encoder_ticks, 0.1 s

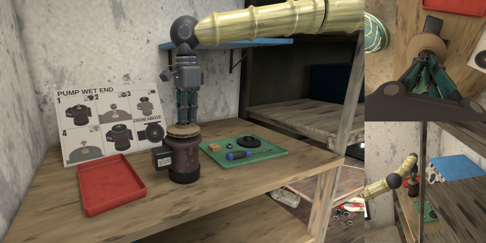R joints 116 20 68 77 117 84 -26, 858 -20 202, 0 1 -100, 97 -23 0, 9. Torso joints 528. Camera 392 316 365, 79 -54 -30, -57 -82 -3
3371,2277,2817,2919,3380,3002,1749,9,528

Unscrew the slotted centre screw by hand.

3348,2278,2851,2905,3352,3027,1465,0,528
